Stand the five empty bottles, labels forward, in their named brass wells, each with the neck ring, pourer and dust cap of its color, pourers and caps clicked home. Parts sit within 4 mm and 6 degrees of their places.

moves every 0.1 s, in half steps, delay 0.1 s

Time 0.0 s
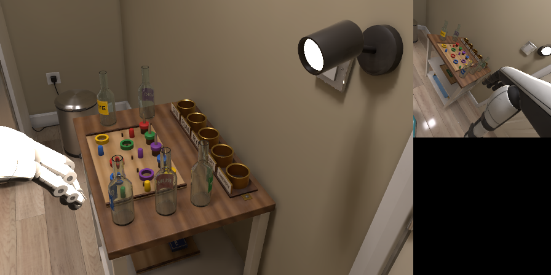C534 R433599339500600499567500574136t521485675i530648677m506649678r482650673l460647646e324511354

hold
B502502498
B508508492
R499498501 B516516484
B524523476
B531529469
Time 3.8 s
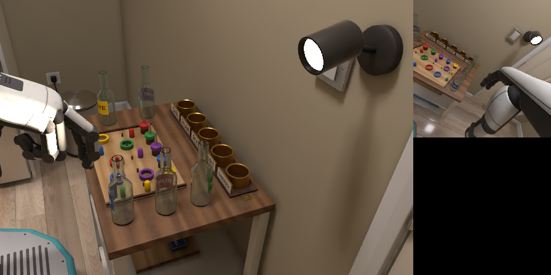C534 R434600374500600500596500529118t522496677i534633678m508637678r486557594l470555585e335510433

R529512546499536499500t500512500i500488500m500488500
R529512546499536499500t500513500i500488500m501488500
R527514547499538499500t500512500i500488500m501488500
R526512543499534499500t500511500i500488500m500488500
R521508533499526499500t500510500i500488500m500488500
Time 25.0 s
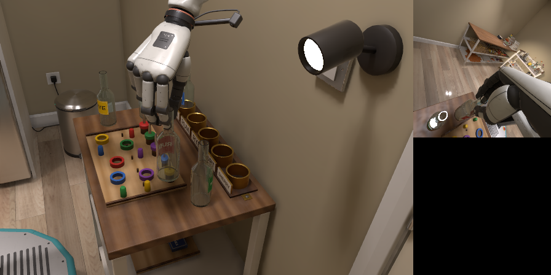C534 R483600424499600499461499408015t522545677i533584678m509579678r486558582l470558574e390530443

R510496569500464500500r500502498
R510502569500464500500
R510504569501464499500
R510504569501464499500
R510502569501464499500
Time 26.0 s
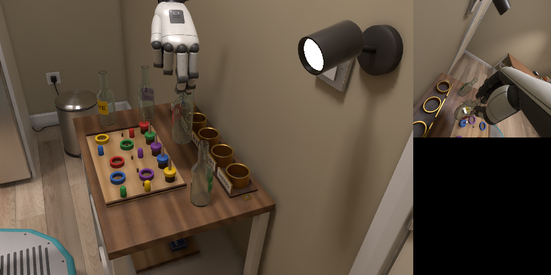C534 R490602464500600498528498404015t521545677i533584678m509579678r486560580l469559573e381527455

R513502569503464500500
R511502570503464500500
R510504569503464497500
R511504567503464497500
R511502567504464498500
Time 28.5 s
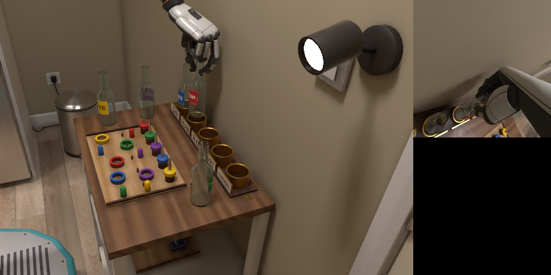C534 R500613515501600500593499463015t521545677i533584678m509579678r486560580l469559573e382531466

hold
R500498497500506500500
R500500494500510500500
R500502494500512500500
R500500497500514500500
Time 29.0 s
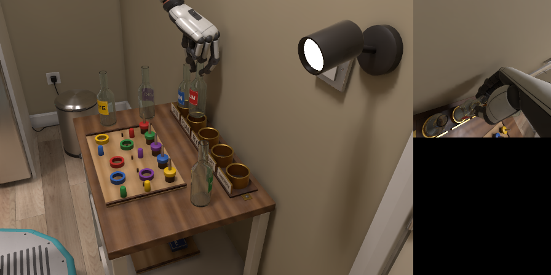C534 R500614514501600499591499458015t521545677i533584678m509579678r486560580l469559573e383532467

R500500497499514499500
R498502496499514499500
R500500494500514500500
R500500494500512500500
hold
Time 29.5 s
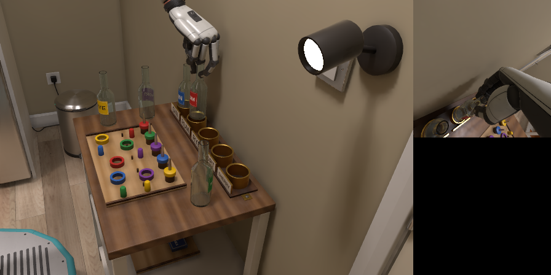C534 R500615514501600499585498447015t521545677i533584678m509579678r486560580l469559573e385535469

hold
Rt499509498i499495498m499497499r499502499
hold
R499498499
R499506499
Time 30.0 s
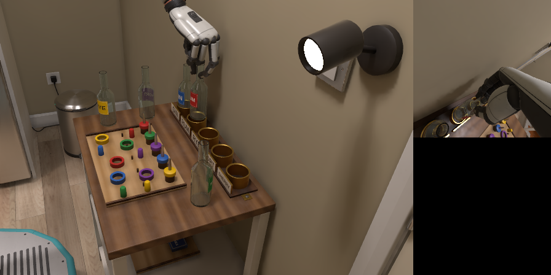C534 R501615514502600499584498445015t520545677i533584678m508580678r485561579l469559573e385535470

R497514500
R496524499
R496530499
R496530499
R497528500
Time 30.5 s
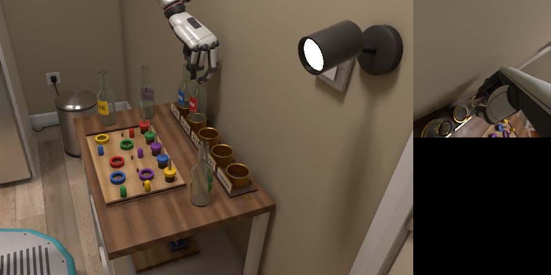C534 R500621514501600499584498446015t520545677i533584678m508580678r485561579l469559573e385536470

R499520499
R498514496
R498506496
hold
R499498499t502509497
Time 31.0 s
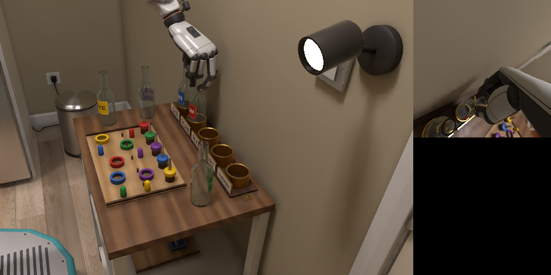C534 R500626514502600499584498446015t520545677i533584678m508580678r485561579l469559573e386537471

hold
R499500499t501506498i500496499m500497499
Rt500502500i500499500m500499500l500501500
Rt499500500i500501500m500501500l500500501
Rt500499500i499502500m500502500l500499500
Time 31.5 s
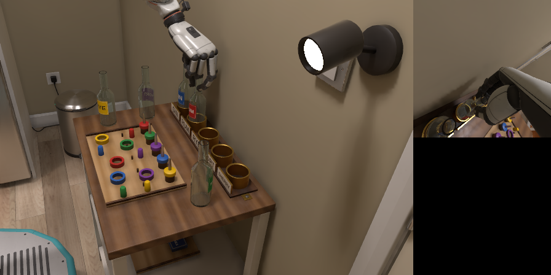C534 R500626514502600499584498446017t520544677i534584678m508579678r485561579l468560573e386537471

Rt500499500i500502500m500503500l501499500
Rt500498500i500503500m500503500l501500500
Rt500495500i500505500m500507500r500499502l501499502
Rt501491500i500511500m500515500r500500505l501498505
Rt501487500i500515500m500518500r500499506l501499504
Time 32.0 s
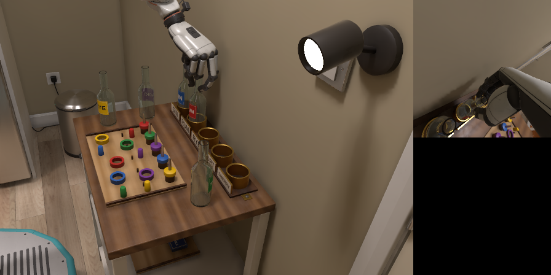C534 R500626514502600499584498446031t520538677i533592678m508589678r485561582l469558575e386537471

Rt501492500i500511500r501495506l501498507
Rr500496506l501499506
Rr500500505l501499506
Rr500501505l501500503
Rr500500503
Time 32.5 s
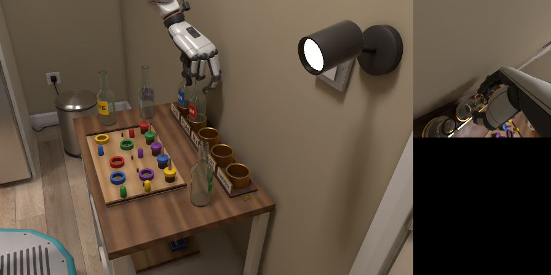C534 R500626514502600499584498446051t521530677i533602678m508602678r486558591l470556584e386537471

R500494497r500499502
R500476497
R499454499r500500501
R494428500m501501500
R487414499500498500500
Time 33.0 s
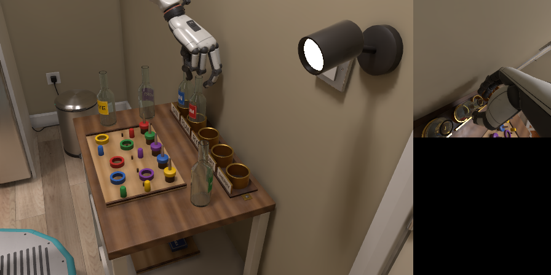C534 R500617514502600499584498445051t521530677i533602678m509602678r486557593l470556584e384535470

R465414500500490500500
R439430501499482501500
R415456503499474501500
R404486504501470501500
R398504504501470501500
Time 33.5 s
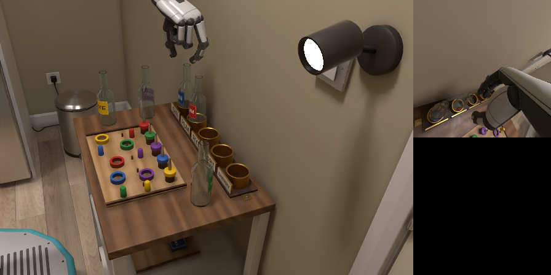C534 R482603515502600499593498462051t521530677i533603678m509603678r486557594l470556584e368521461

R397508503501470501500
R398512504500470503500
R397512503500470503500
R398512504500470503500
R400510503500470503500
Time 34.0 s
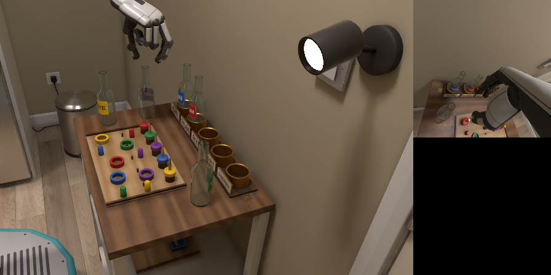C534 R454606517503600499600497490051t521530677i533603678m509603678r486557594l470556584e348512447

R398510504500468503500
R398510504501470501500
R405510502500472503500
R415514503502474504500
R442522504502482504500
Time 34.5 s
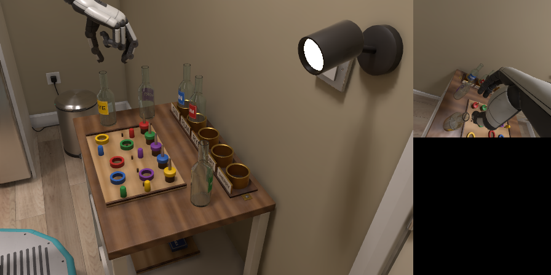C534 R428609519503600500598497518051t521530677i533603678m509603678r486557594l470556584e333510433

R469526501500490503500
R492518500
hold
R501498499
hold
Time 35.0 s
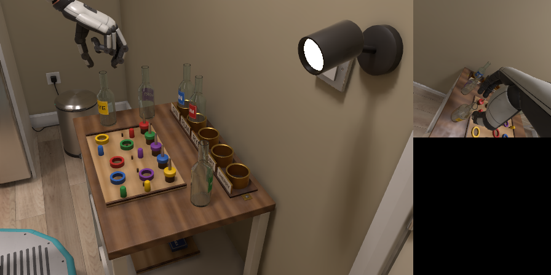C534 R424613519502600500597498523051t521530677i533603678m509603678r486557594l470556584e332510431

R500502497t500503500i500498500m500497500
R499512499500508500500i500499500m500498500
R499524499500514500500t501506499i500497500m499497499r500500498l500500498
R500540500500512500500t500501500i501500500m500499500r500500501l500500501
R499554499500508500500t500503500i500499500m500498500r500500499l501500500
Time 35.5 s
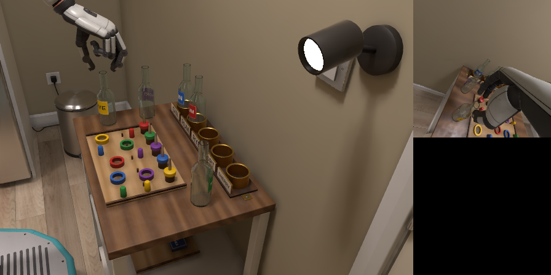C534 R423619519502600500599498516044t522535676i534600678m509600678r486557593l470556583e334510434

R500554497t500500501i500498500r500500501l500500501
R500540497t500502500
R500520497t500499500
hold
hold
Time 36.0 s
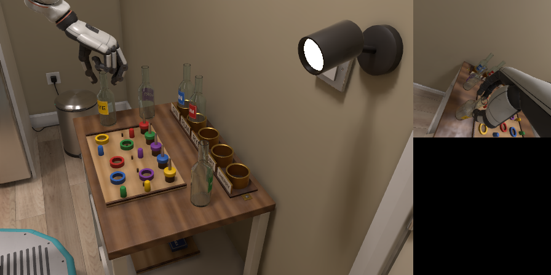C534 R423628519502600500599498514043t522535677i534598678m509599678r486557594l469556584e337510439

hold
Rt500505500i500495500m500495500
hold
Rt500505500i500495500m500495500
Rt500504500i500495500m500495500
Rt500504500i500495500m500495500
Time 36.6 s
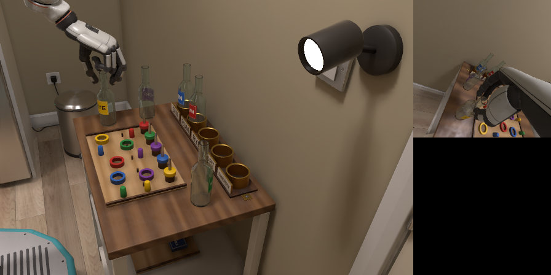C534 R423628519502600500599498514030t522540677i534592678m509592678r486557594l469556584e337510439

Rt500504500i500495500m500495500
Rt499504500i500495500m500495500
Rt499505500i500495500m500495500
Rt500499500i500495500m500495500
Ri500495500m500495500
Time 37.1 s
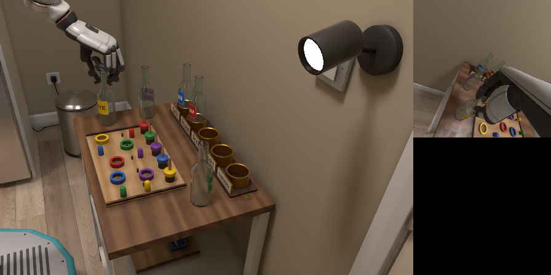C534 R423628519502600500599498514019t521544677i534584678m509584678r486557594l469556584e337510439

Rt500504499i500499499m500499499
Rt500511498m500499499r500500498l501500498
Rt501514497i499499499m500498498r500500496l501501496
Ri499496499m499496498r500500496
R499488499i499494499m499494498r500500496l501501496
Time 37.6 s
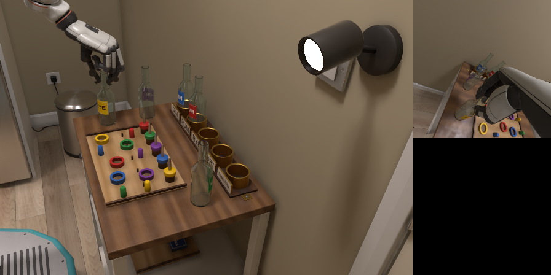C534 R423628519502600500599498514016t521547677i534585678m509584678r486557590l470557581e337510439

R499468499r500500496l501501497
R504442498r500501496l501501497
R511418497500502500500r500501496l500501497
R528414490500506500500
R552422482500508500500r499501496l500501497
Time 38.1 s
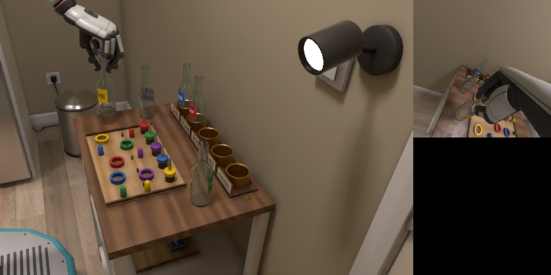C534 R426612518502600500599498512016t521547677i534584678m508584678r486558584l470558576e333510433

R573444477501512501500
R588466472500516500500t500510497r499501497l500501497
R594484469499516499500
R596490469499516499500r500502498
R595492468499516499500
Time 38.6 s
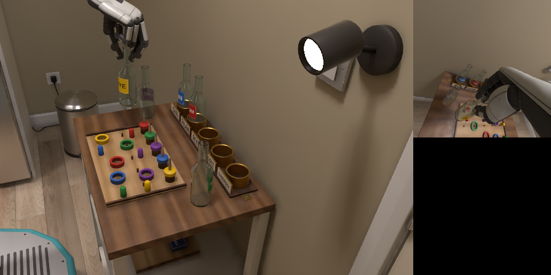C534 R450603511501600500600499498016t521547676i534584678m508584678r486559580l469560573e341511441

R594492469500516497500
R596492469500518497500
R594490469500518497500
R595490468500516497500
R595490468500516497500
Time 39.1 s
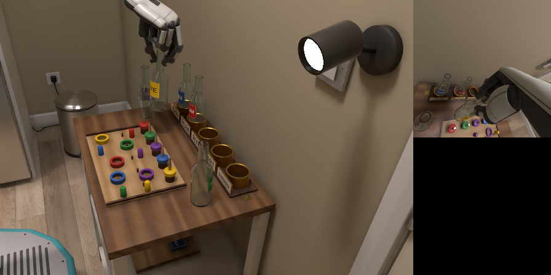C534 R476601502500600500599500483016t521547676i534584678m508584678r486560580l469560572e357515449

R595492471498516496500
R595492471498516496500
R594496469500518497500
R591502469500516497500
R574520476498512496500
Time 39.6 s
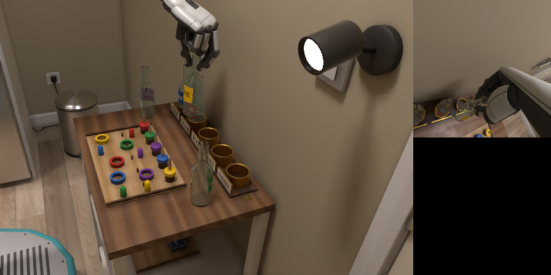C534 R502601494500600499595500468016t521547676i534584678m508584678r486560580l469560572e377524455

R554544482498510496500
R531554490501506496500
R511546497
R500528497
R497512500
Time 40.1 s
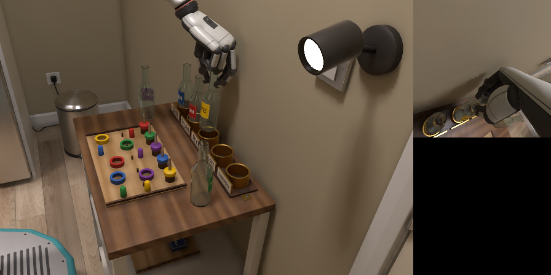C534 R510613492501600500593499464016t521547676i534584678m508584678r486560580l469560572e384529457

hold
hold
hold
hold
hold
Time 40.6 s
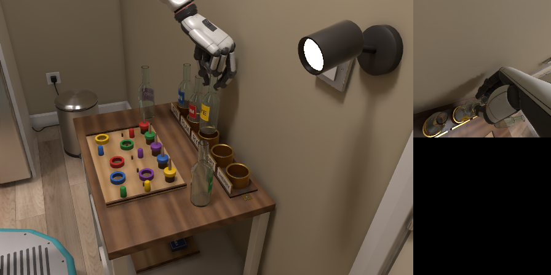C534 R510613492502600500593498464016t521547676i534584678m508584678r486560580l469560572e384529457

R497496500
hold
hold
hold
R500500497500504500500
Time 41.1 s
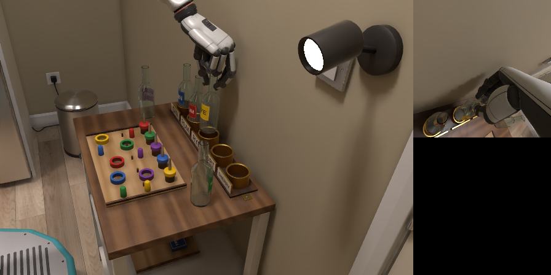C534 R510613492502600500593498464016t521547676i534584678m508584678r486560580l469560572e384529457

R504502496500508500500
R504504496499508501500
R504502496499506501500
R501500499499504499500
hold
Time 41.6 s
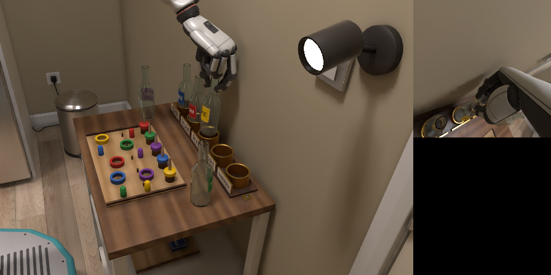C534 R511615491501600499591498458016t521547676i534584678m508584678r486560580l469560572e386531458

R499496499
hold
hold
R497498494500498500500
R497498492t500509498i499495498r499501499
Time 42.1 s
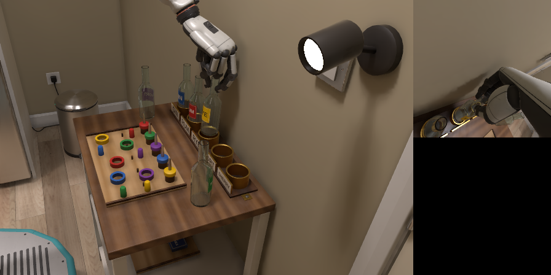C534 R511615491502600498591498458016t521547676i534584678m508584678r486560580l469560572e386531458

hold
hold
hold
R497498506
R496500510
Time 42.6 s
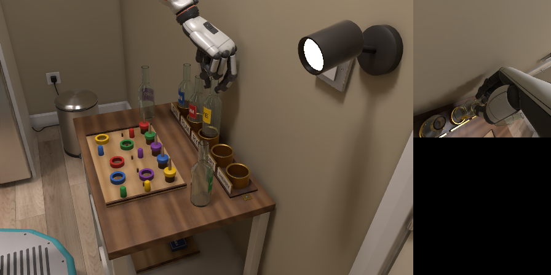C534 R511615491502600499591498459016t521546677i534583678m508583678r485560579l469560572e386531458

R496510507
R496522502
R494536497501502499500
R493554496501502499500
R494550497501500499500
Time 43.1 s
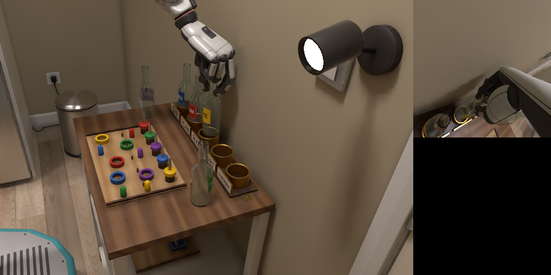C534 R511621492503600499591497458015t521546677i533582677m508583678r485560579l469560572e386532459

R494534497
R494526497t500512497i499499500m501496499r500501500
Rt502513497
hold
hold
R497512500
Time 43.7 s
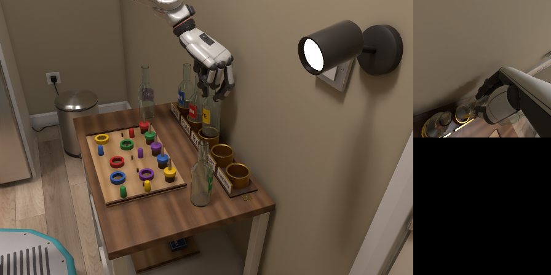C534 R510623492504600499591496458017t521544677i533582678m509584678r486561579l469560572e386531459

R497500500
R499490499
R499482499i500496499
R497482497
Rt500510497i499494498m499494497
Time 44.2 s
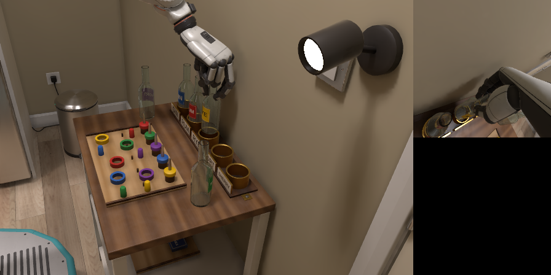C534 R510620492503600499591497458016t522546677i534584678m509585678r486561579l469560572e385531459

hold
hold
R498498496
R498500493497498500500
R497502492
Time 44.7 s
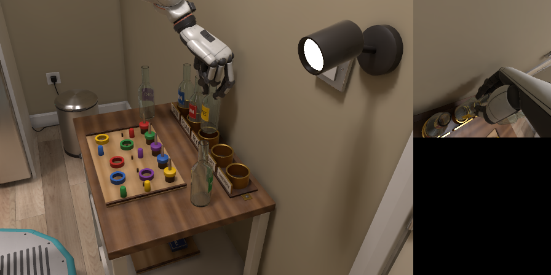C534 R510621491503600499591497459016t521546677i533583678m509584678r486561579l469560572e385531458

R497502492497498500500
R498500493
hold
hold
hold
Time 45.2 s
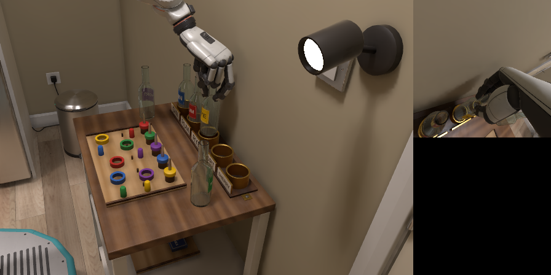C534 R510621490503600497591496459016t521546677i533583678m509584678r486561579l469560572e385531458

R500496500
R499496501497498500500
R499496501494498500500
R499496501
R500496500497500500500
hold
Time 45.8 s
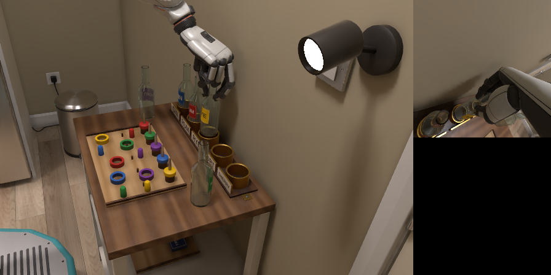C534 R510621491503600494592495460016t521546677i533583678m509584678r486561579l469560572e386532459

hold
R500496500501502499500
R500498500
R500510500500502500500
R499526501497502500500
